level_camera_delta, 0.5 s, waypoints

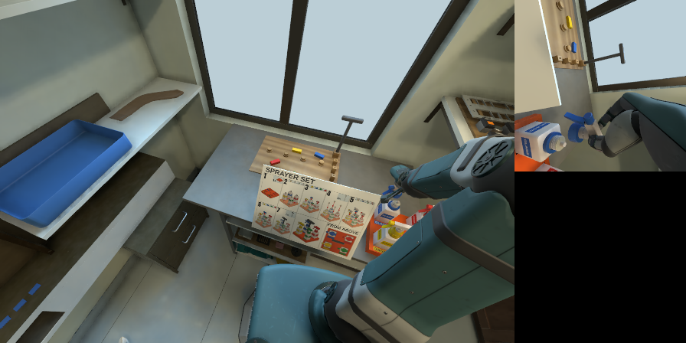R 525 583 383, 56 83 -3, 6 0 100, 2, tips 15 35 123, 16 58 125, 7 44 63. Base. Camera 825, 0 79 61, 100 0 0

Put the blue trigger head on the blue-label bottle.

R520509483499506499498t501513496i502488495m500500500 B500500500
